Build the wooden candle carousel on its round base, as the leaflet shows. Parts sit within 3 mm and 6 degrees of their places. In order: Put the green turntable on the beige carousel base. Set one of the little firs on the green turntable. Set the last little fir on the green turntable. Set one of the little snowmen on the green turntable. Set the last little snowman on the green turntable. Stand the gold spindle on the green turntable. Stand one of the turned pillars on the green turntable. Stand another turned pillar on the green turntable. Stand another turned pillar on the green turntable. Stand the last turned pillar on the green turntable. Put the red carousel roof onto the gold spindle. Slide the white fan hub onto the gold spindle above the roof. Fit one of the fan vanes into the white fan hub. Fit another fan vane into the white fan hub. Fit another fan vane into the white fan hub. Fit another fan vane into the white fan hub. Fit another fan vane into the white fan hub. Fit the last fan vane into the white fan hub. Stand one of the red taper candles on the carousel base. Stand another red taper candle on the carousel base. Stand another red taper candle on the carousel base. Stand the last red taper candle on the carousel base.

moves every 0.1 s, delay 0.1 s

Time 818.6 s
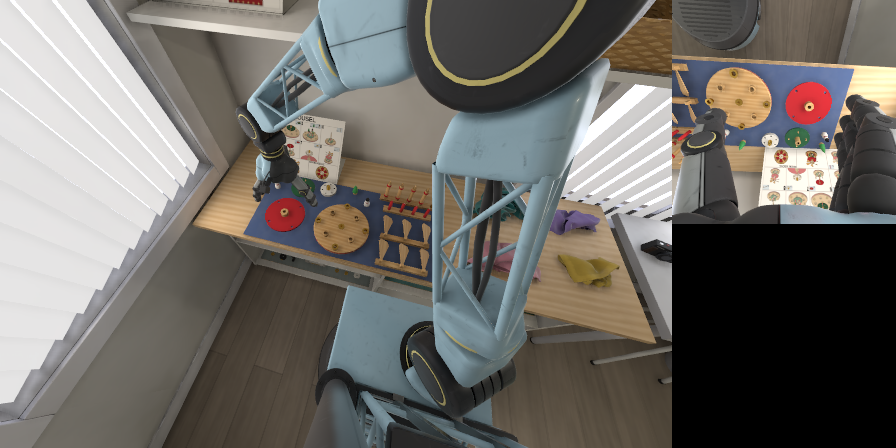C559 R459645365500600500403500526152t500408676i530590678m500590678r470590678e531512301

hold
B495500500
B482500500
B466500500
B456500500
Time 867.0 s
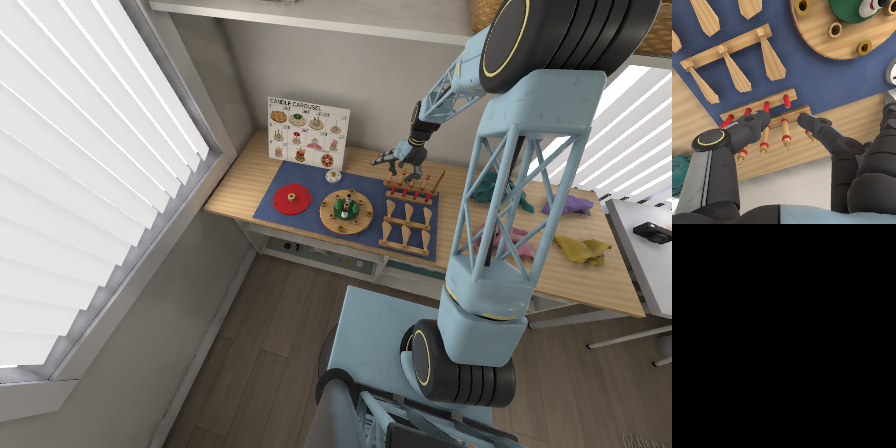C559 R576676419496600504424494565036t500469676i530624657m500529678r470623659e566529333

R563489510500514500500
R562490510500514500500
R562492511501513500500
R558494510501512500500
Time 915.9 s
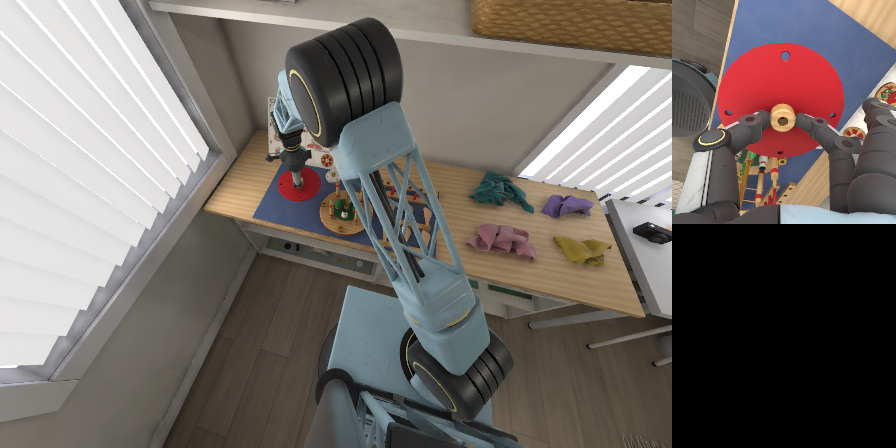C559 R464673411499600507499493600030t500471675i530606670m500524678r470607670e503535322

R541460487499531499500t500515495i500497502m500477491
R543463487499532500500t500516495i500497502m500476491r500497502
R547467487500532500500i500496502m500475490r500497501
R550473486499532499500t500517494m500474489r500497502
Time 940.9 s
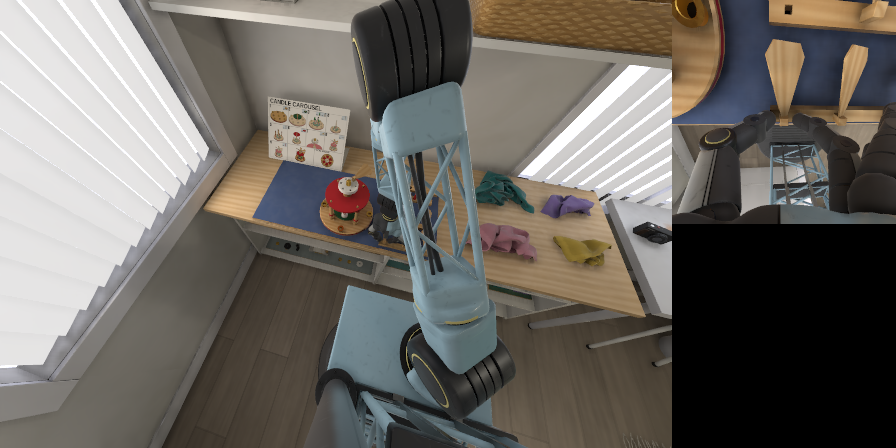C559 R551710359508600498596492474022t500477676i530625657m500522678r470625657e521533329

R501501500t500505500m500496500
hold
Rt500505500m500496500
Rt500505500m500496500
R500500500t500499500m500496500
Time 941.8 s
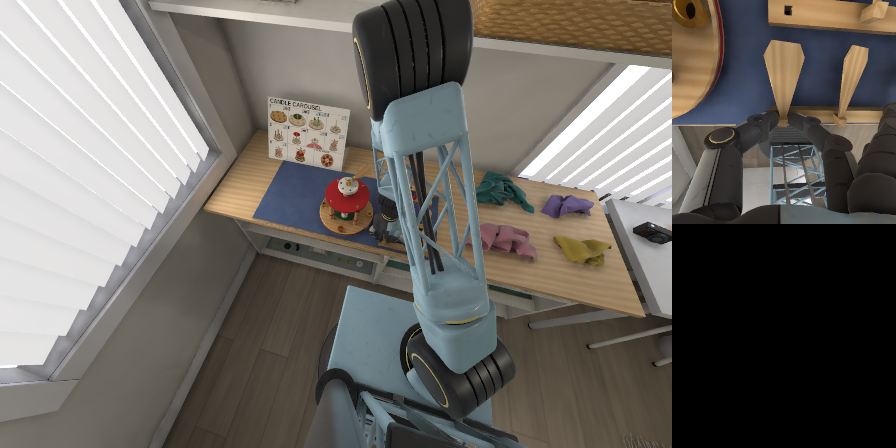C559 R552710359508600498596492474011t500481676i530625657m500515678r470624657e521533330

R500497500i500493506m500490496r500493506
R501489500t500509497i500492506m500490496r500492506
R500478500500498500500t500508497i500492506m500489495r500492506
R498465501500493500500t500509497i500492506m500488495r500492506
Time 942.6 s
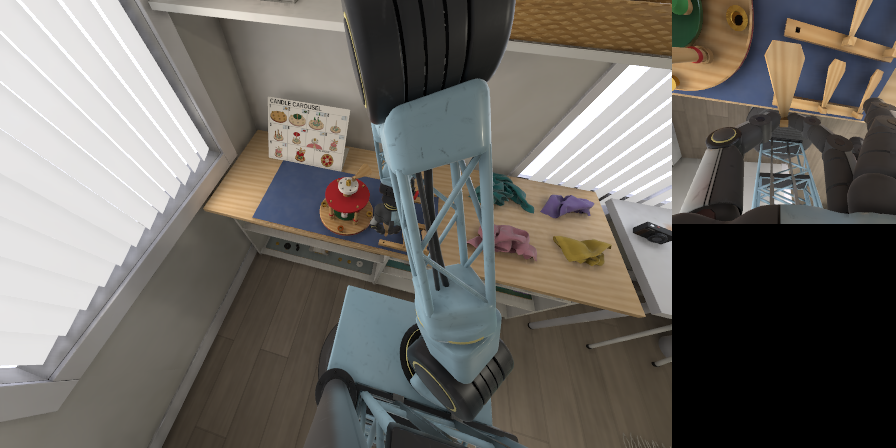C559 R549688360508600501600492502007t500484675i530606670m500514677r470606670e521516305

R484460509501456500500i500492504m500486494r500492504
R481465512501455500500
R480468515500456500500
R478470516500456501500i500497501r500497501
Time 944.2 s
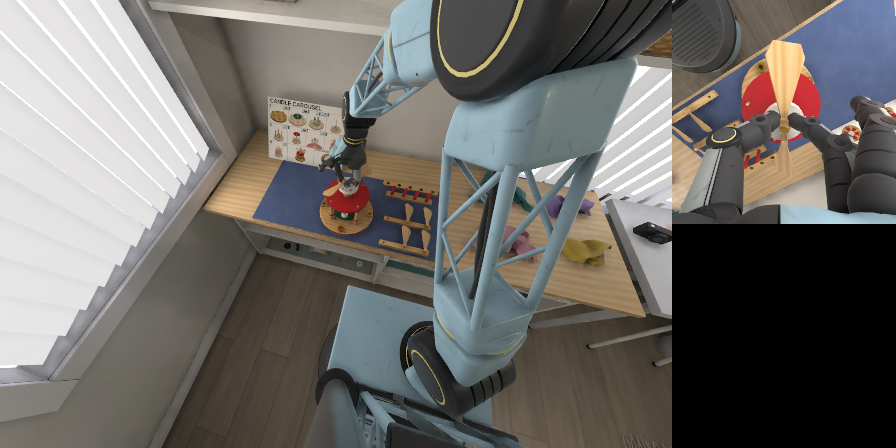C559 R507657392489599501430492571007t500484676i530595676m500514677r470595676e535514307

R499504500
R500502499
hold
hold
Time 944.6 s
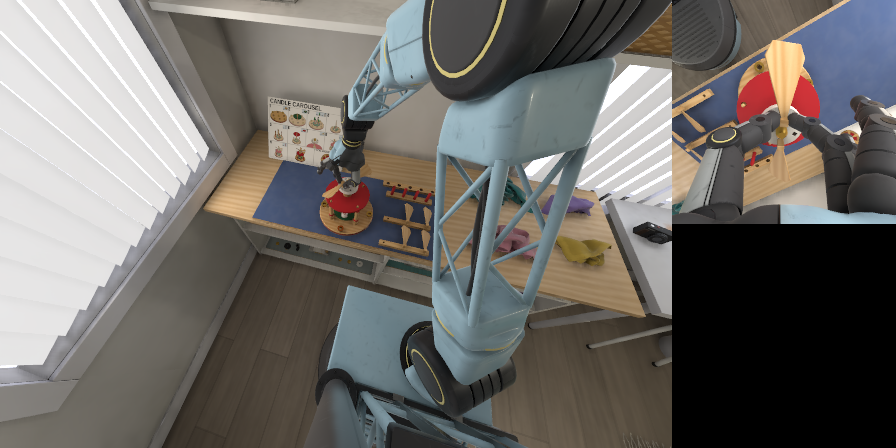C559 R507659393489599501430491571007t500484676i530595676m500514677r470595676e535514308

hold
hold
R501500500501500500500
R501501499501500499500
R501503499
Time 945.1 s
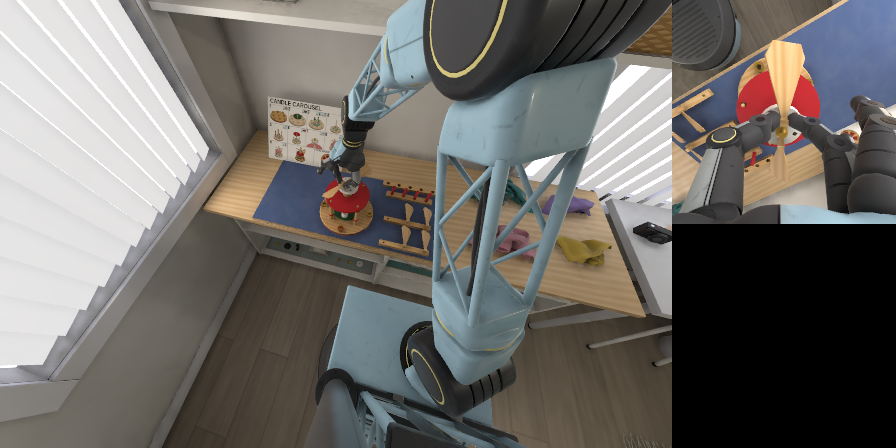C559 R507659393489599502430491571007t500484676i530595676m500514677r470595676e535514307

R500505500
R500506500
R500505499
R500505499
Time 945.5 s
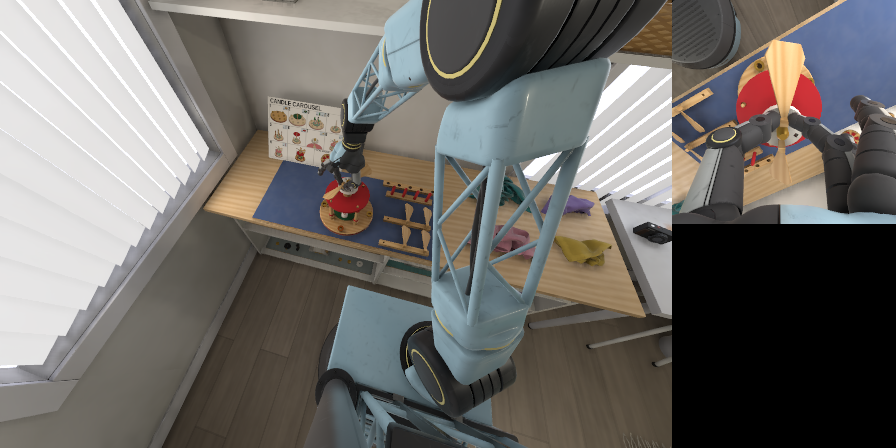C559 R507661393489599502430491571007t500484676i530595676m500514677r470595676e535514309

R500505500
R500505500
R500504500
hold
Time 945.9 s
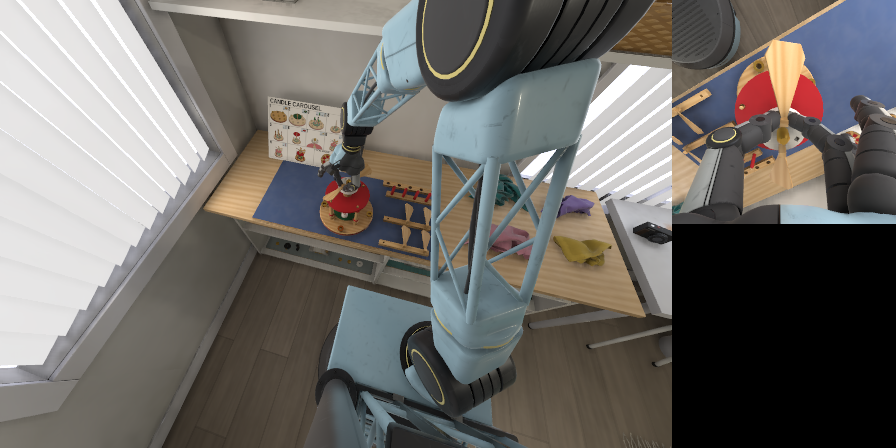C559 R507663393489599502430491571007t500484676i530595676m500514677r470595676e534515310

hold
hold
Rt500505498m500492497
R500499500t500501500m500498500
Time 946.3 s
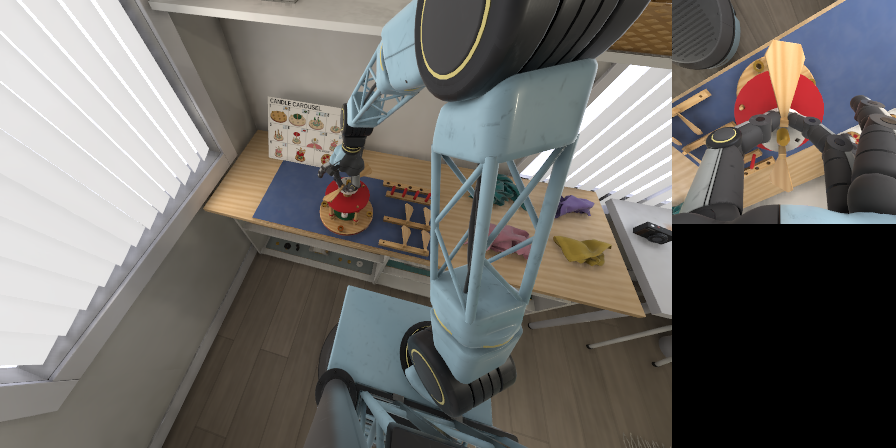C559 R507664393489599502430491571007t500484676i530595676m500514677r470595676e534515310

Rt500499500m500501500
hold
Rt500499499m500500499
R500499500t500499500m500501500
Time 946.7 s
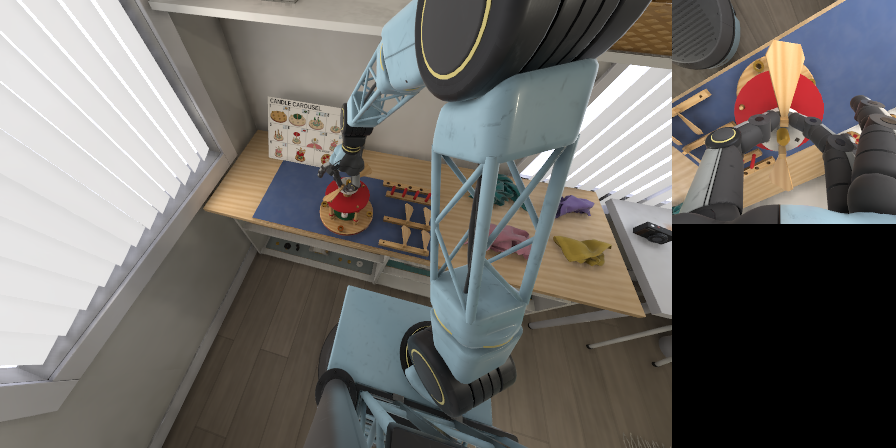C559 R507663393489599502430491571010t500482676i530595676m500516678r470595676e534515310

R500495499t500496500m500504500
R501491499t500494500i500513493m500506500r500513493
R504486498t500495500i500520489m500504500r500517491
R508483496500499500500i500520488r500517490
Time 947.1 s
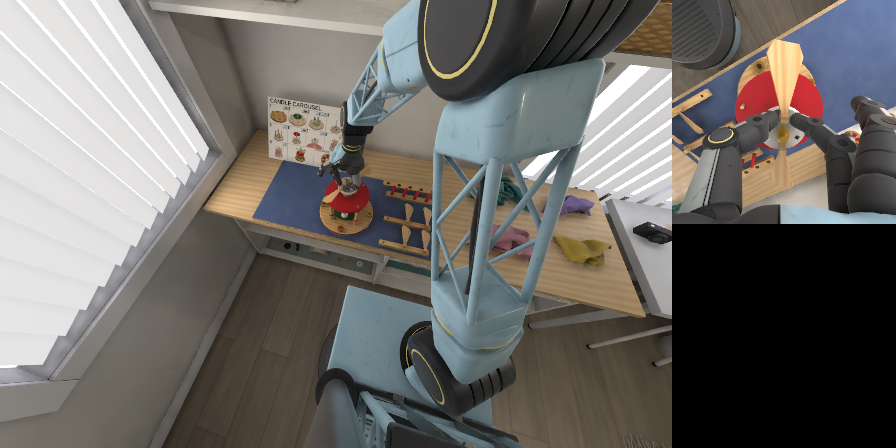C559 R507661392489599502430491571019t500478676i530602673m500520678r470601673e535514308

R520484488501496499500i500516489r500515490
R534487479502493498500i500511492r500513490
R546493472502490498500i500507494r500510492
R552500469502488498500
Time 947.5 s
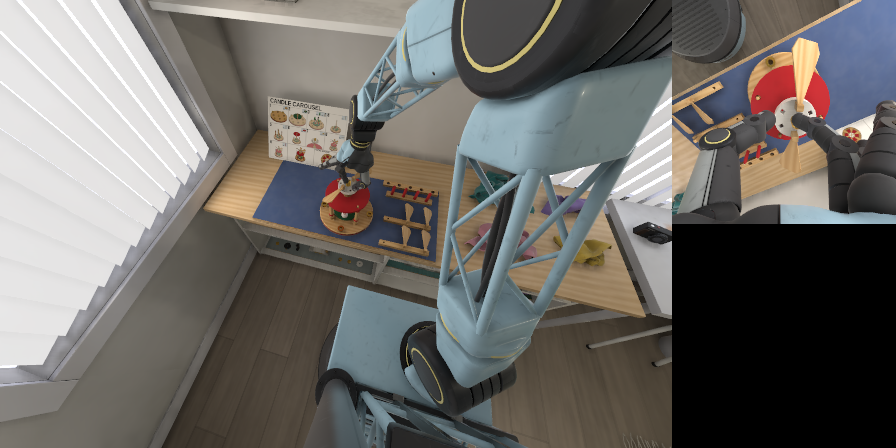C559 R518655386491600504425491565021t500476676i530623659m500521678r470621660e543508298

R553512469501488498500i500502498
R551522470501488499500i500505496
R548532471500488499500e513500504
R546537472500489499500i500502498
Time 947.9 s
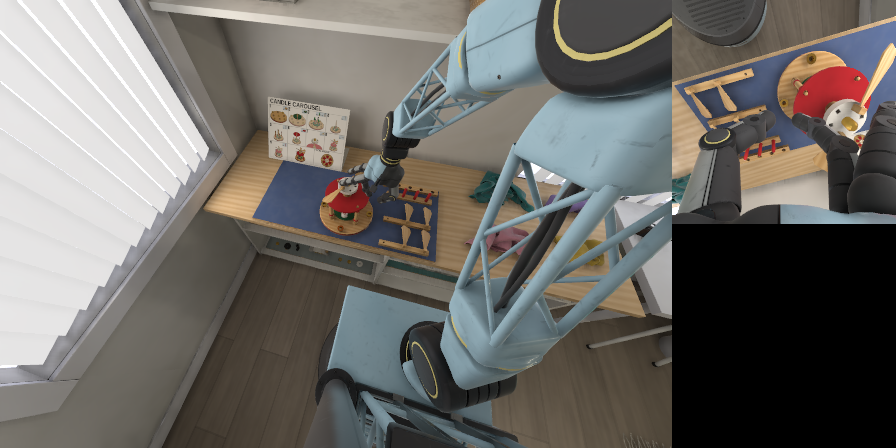C559 R540661373491600505414490550021t500476676i530624658m500521678r470624657e551506294

R543539474500490499500
R541538475500491499500
R537538477500492500500
R533539480500492500500e523514529
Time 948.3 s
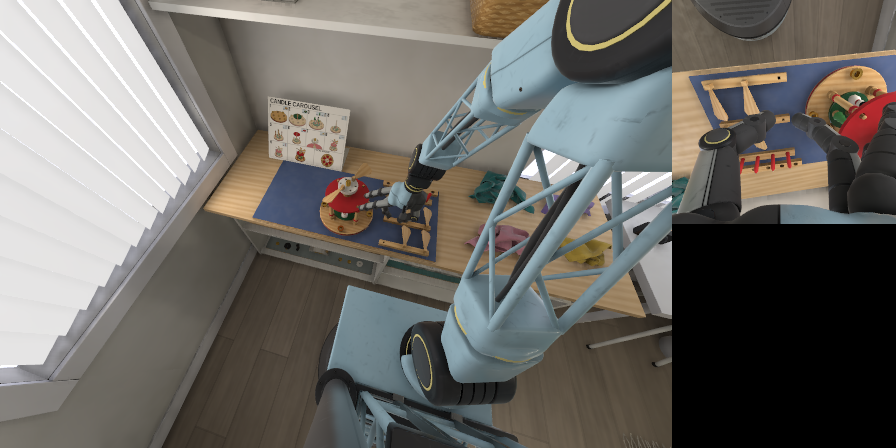C559 R559678362491600504407491536021t500476676i530624657m500521678r470624657e560510304

R530543482500493499500
R526549484500494499500
R519548488500496500500
R511541494
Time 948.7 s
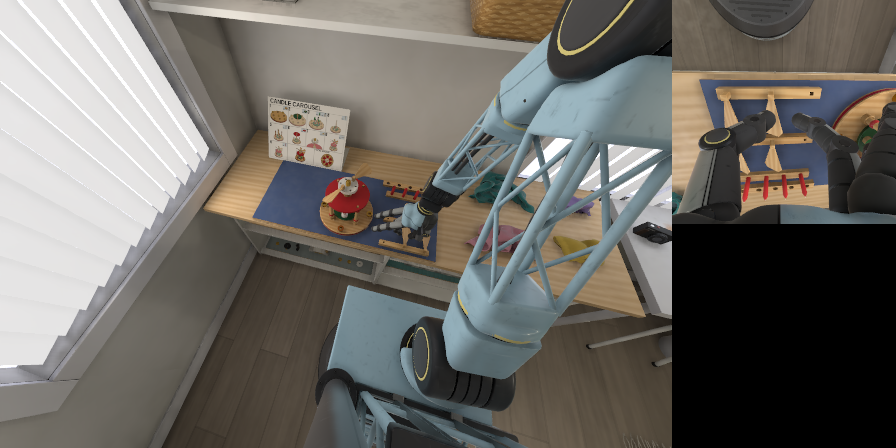C559 R571698354491600502404491527021t500476676i530624657m500521678r470624657e575521320

R503530498
R500519499
R500509499
hold
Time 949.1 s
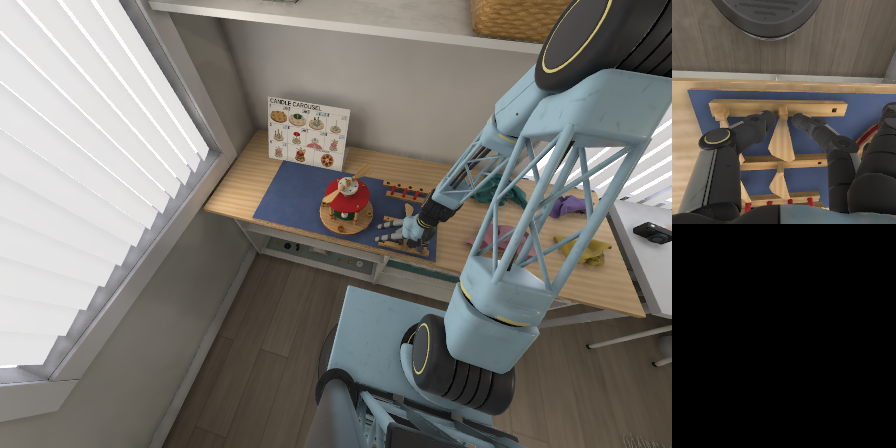C559 R573710353491600502404491526021t500476676i530624657m500521678r470624657e580528328

R499500500
hold
hold
R500500500t500503500m500497500
R500501501500499499500t500505500m500496500
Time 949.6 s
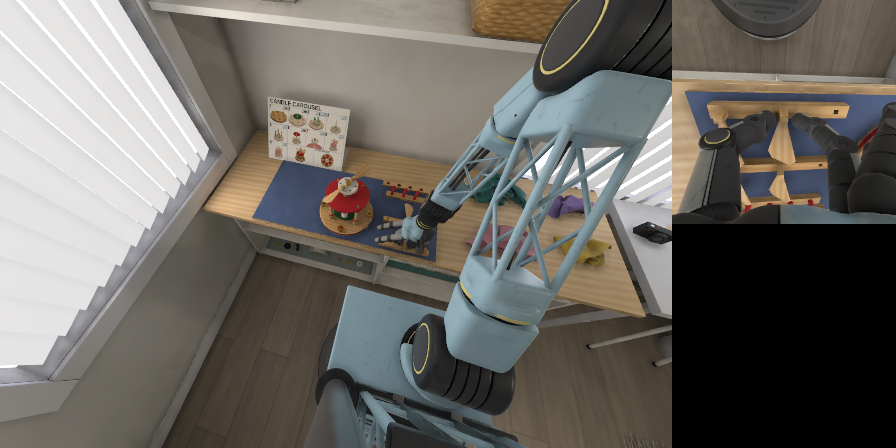C559 R572710353491600503404491526021t500476676i530624657m500521678r470624657e580528329

Rm500496500
R499500500500500500500t500505500m500496500
Rt500505500m500496500
Rt500505500m500496500
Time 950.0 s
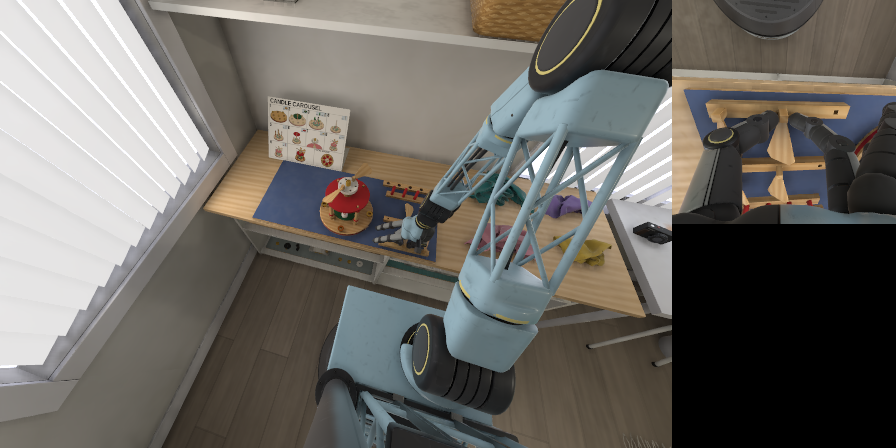C559 R572710353492600502404492526011t500482676i530624657m500516678r470624657e579528329

R500500500t500501500m500499500
Rt500503498i500498501m500494497r500498501
Rt500507497i500493506m500489495r500493506
R500499500t500509496i500492506m500486494r500492506
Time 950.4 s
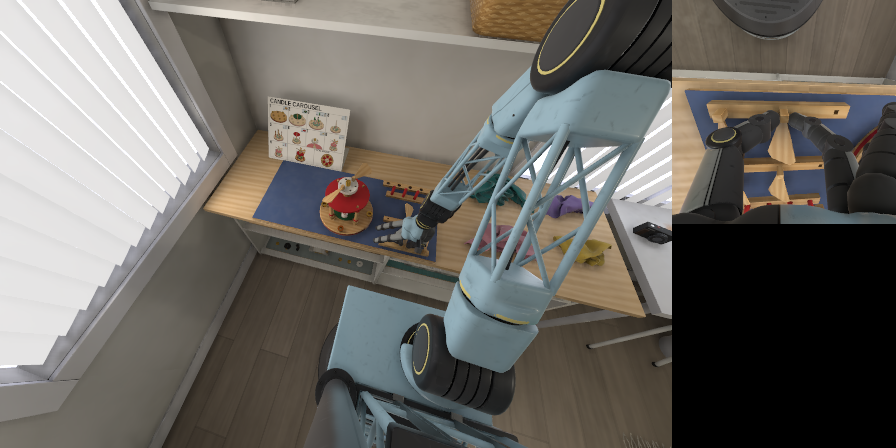C559 R572710353492600503404491526008t500483676i530623658m500514678r470623658e579528329

R500492500i500492506r500492506
R499482501500501500500i500492506r500492506
R495469504500505500500t500509497i500492505r500492505
R490459508500511500500i500492505r500492505
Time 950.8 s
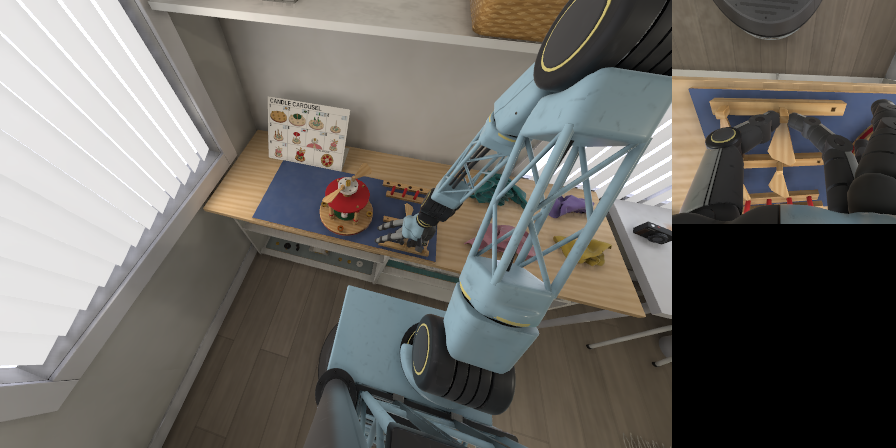C559 R572705354492600503404491527007t500484675i530613666m500514677r470613666e575522322

R484458513500517500500i500492505r500492505
R480461517500521500500i500492505r500492505e469478469
R478465519500522500500i500492505r500492504e477482472
R478468518500522500500i500491504r500491504e482486476
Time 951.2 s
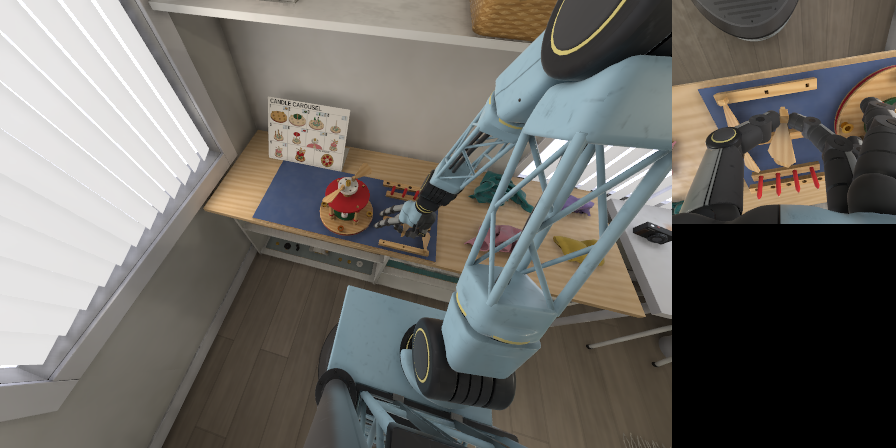C559 R565687360493600505415491551007t500484676i530603672m500514677r470603672e562512308

R478471518500522500500e482490479
R478473519500522500500
R478475519500522500500
R477475519500522500500
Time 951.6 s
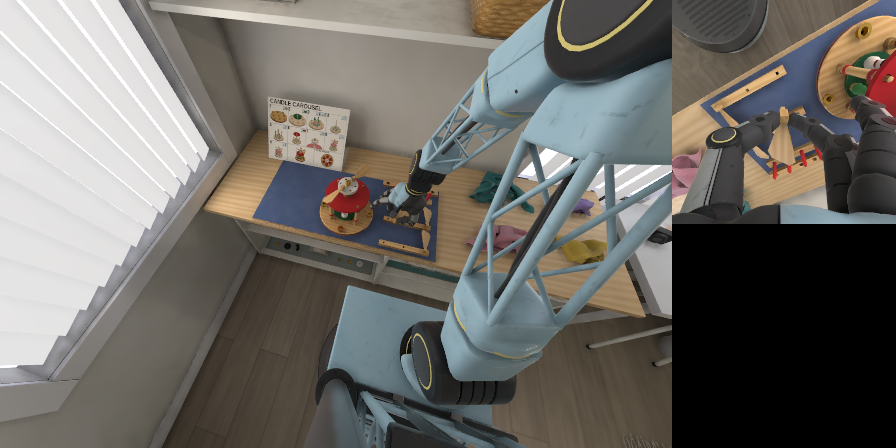C559 R555675368495600508436491576007t500484676i530595676m500514677r470596675e553508300

R476476521501523500500
R473476522501524499500
R470477523500525499500
R467479526500526500500
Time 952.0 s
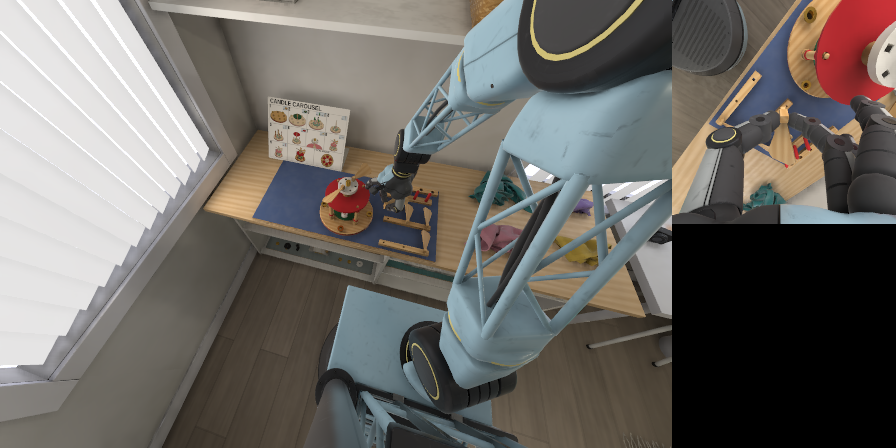C559 R544664377499600509466491594007t500484676i530595676m500514677r470595675e544507296

R464482529500527500500
R462485531500528499500
R461490530500526499500
R466496526501522500500
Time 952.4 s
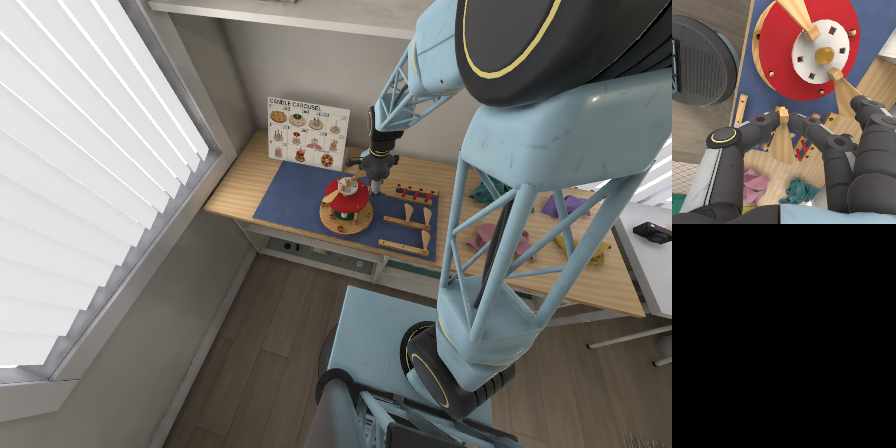C559 R528657389503600509506491599007t500484676i530595676m500514677r470595675e532511299

R478504517501515500500
R489509509501508500500
R497509504
R500506500
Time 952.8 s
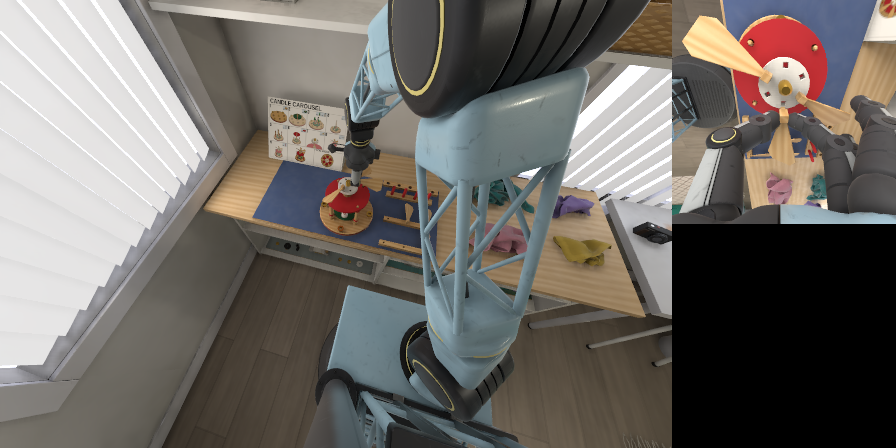C559 R520658396505600508526490596007t500484676i530595676m500514677r470595675e525514303

hold
hold
hold
hold
R500501500499499500500
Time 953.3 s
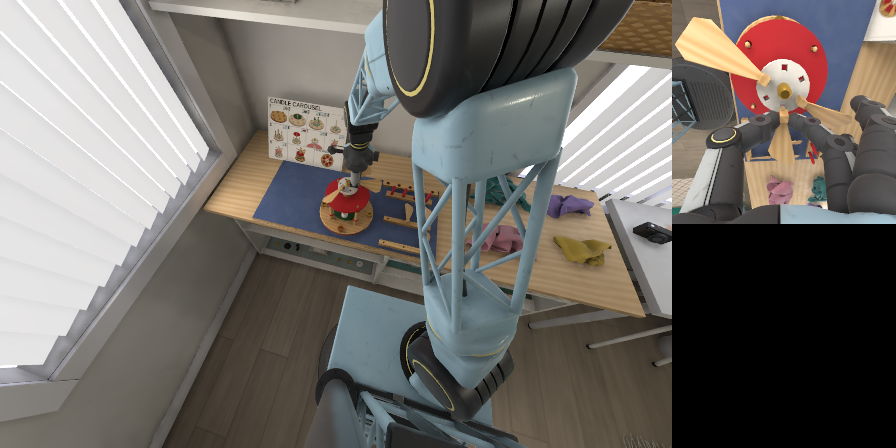C559 R520660396505599509525490596007t500484676i530595676m500514677r470595675e525514304

R500502500
R500503500
R500504499
R500505499
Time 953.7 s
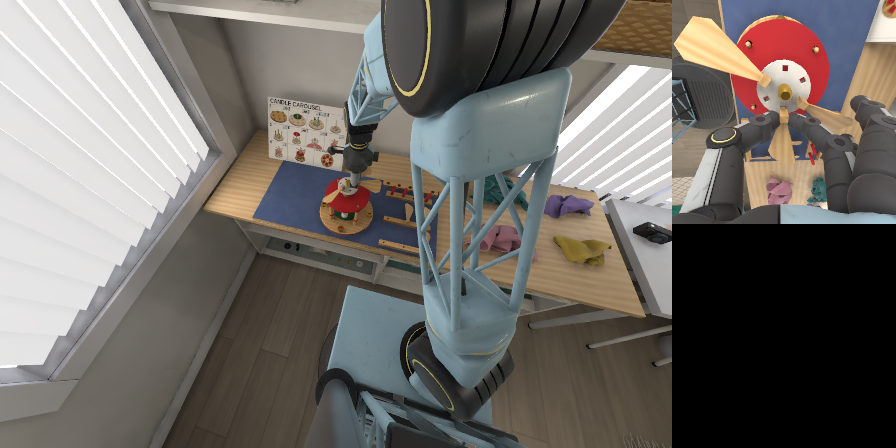C559 R520661396505600508525491597007t500484676i530595676m500514677r470595675e525515305

R501505500
R501504500
R500504500
R500505500
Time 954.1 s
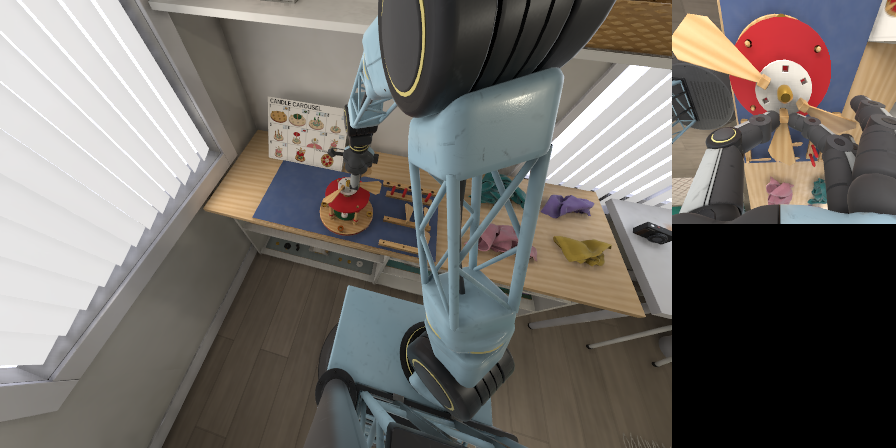C559 R520663396505600508525491597007t500484676i530595676m500514677r470595675e525516306

R500505500
hold
hold
hold
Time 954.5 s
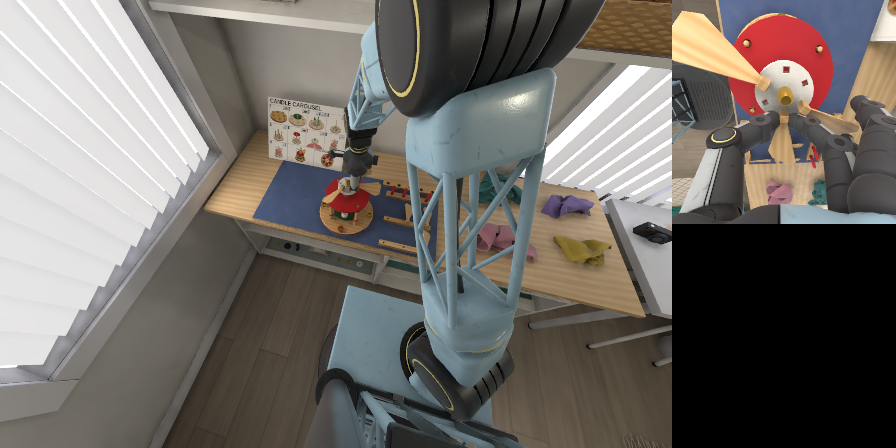C559 R520664396505600508525491597007t500484676i530595676m500514677r470595675e524516307

Rt500506498m500491497
R500499500t500502499m500497499
Rt500499500m500501500
hold
